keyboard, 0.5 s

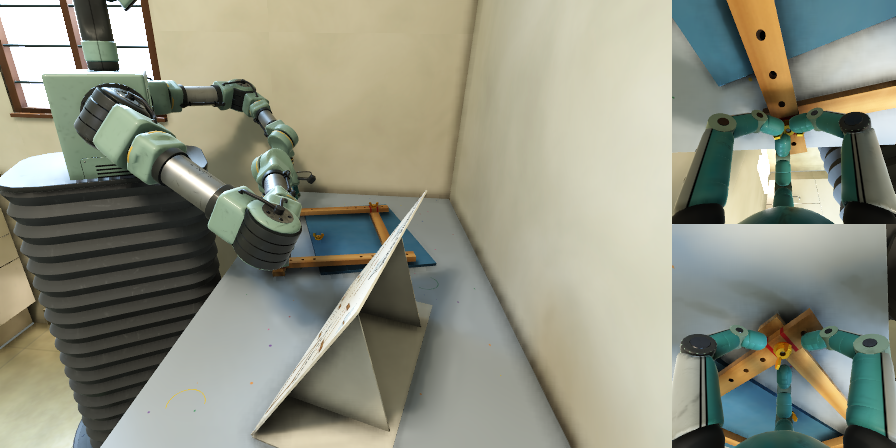R -140 469 831, 0 100 0, -46 0 89, 42, tips 0 -29 133, 25 15 133, -25 15 133. L -160 471 1173, 0 100 1, 35 0 -94, 10, tips 0 15 131, 8 -4 130, -12 -8 132. Base. Camera 500, 1 41 91, 100 -1 0

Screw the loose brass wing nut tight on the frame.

R> a1 s1 q55 L> x9
